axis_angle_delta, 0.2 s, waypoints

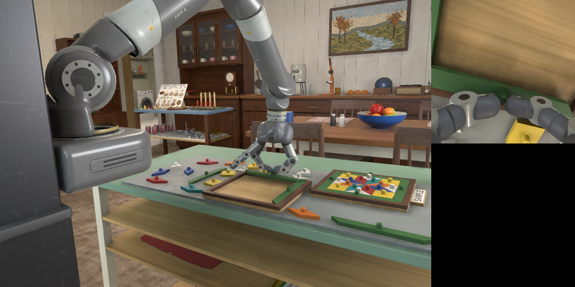R 641 -83 48, 0 9 -100, -35 93 8, 4, tips 0 -15 158, 30 126 156, 0 12 160, -30 126 156. Base. Camera -268 -619 357, 75 64 -19, 64 -77 -4

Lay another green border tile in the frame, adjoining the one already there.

position: 0.0 0.1 -0.5; rotation: -0.98 -0.21 0.00 1.6; gripper: 0.0; thumb: 0.0 0.4 -0.2; index: 0.0 0.0 0.0; middle: 0.0 -0.7 -0.4; ring: 0.0 0.0 0.0
base: 0.0 0.0 0.0
